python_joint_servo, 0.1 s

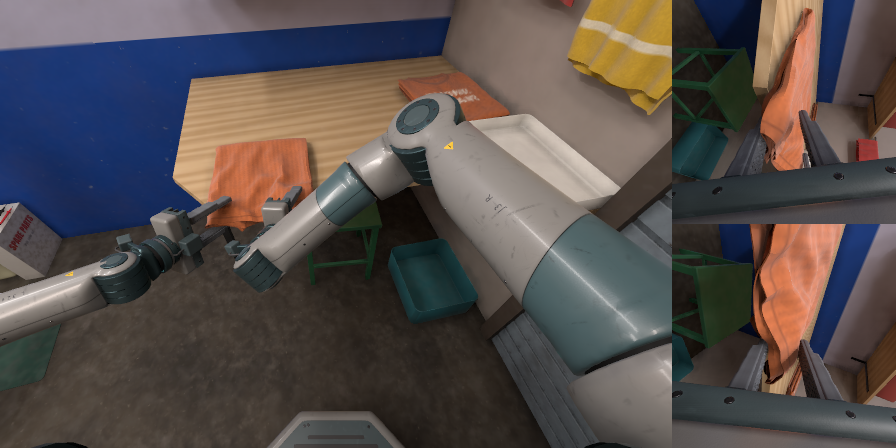R joints 87 -11 -126 100 -155 104 38, 643 96 826, 94 -14 -32, 33 6 94, 43. L joints 28 67 -59 126 -19 -30 3, 609 263 825, 86 -41 -29, 34 6 94, 44. Torso joints 628. Base. Head 0 50. Camera 132 3 1348, 64 0 -77, 0 -100 0
right.servo_j([1.526, -0.187, -2.194, 1.746, -2.705, 1.823, 0.668])
right.gripper.move(0.043)
left.servo_j([0.481, 1.167, -1.037, 2.195, -0.326, -0.522, 0.048])
left.gripper.move(0.044)
torso.move(0.628)
base.move(0.000, 0.000, 0.000)
head.move(0.000, 0.873)

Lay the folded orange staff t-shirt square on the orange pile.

right.servo_j([1.528, -0.186, -2.192, 1.747, -2.704, 1.823, 0.667])
left.servo_j([0.472, 1.165, -1.029, 2.194, -0.342, -0.521, 0.055])
left.gripper.move(0.041)
